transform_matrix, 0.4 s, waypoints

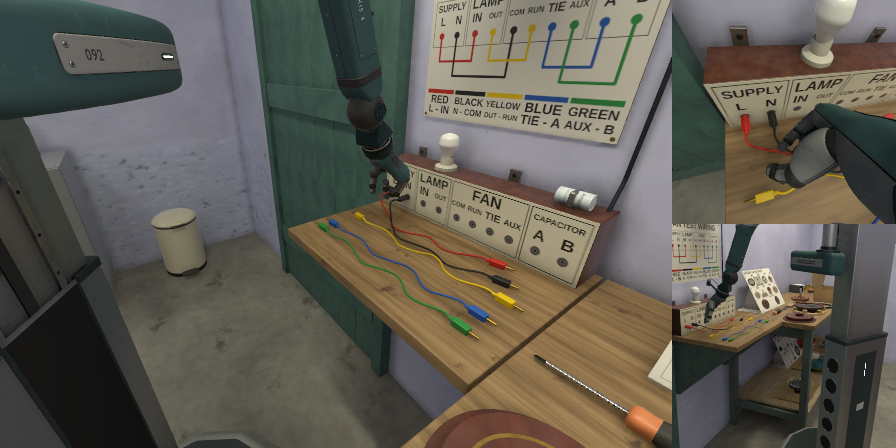R 468 423 74, -27 46 -84, 93 -9 -35, 12, tips 15 28 124, 15 66 126, 6 43 74. Base. Camera 339 -325 368, 2 89 -45, 100 -3 -2
matrix: 0.237 0.932 -0.273 0.468 0.884 -0.090 0.460 0.423 0.404 -0.351 -0.845 0.074; gripper: 0.012; thumb: 0.015 0.028 0.124; index: 0.015 0.066 0.126; middle: 0.006 0.043 0.074
base: 0.000 0.000 0.000

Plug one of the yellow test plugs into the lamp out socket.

matrix: -0.185 0.961 -0.207 0.438 0.915 0.246 0.321 0.420 0.359 -0.130 -0.924 0.071; gripper: 0.011; thumb: 0.015 0.028 0.125; index: 0.015 0.067 0.125
